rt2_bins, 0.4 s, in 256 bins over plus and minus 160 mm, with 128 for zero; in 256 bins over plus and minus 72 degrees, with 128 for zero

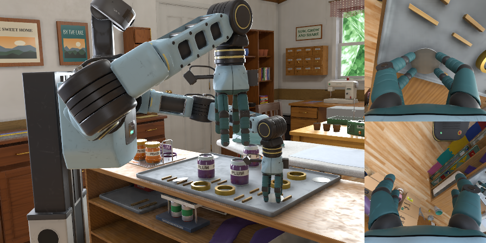R 369 -331 315, 0 0 -100, 0 100 0, 112, tips 19 -66 131, 19 66 131, -19 66 131, -19 -66 131. L 546 80 36, 4 9 -100, 32 94 10, 37, tips 19 27 130, 19 -26 130, -19 -26 131, -19 27 130. Base. Camera 284 -1063 445, -2 99 -14, 100 1 -4

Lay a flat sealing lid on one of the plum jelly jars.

0 128 128 128 128 128 128 0 128 128 128 128 128 128 128 128 128 128 128 128 116 160 201 125 129 199 205 128 128 128 128 128 128 128 128 128 128 128 128 128 128 128
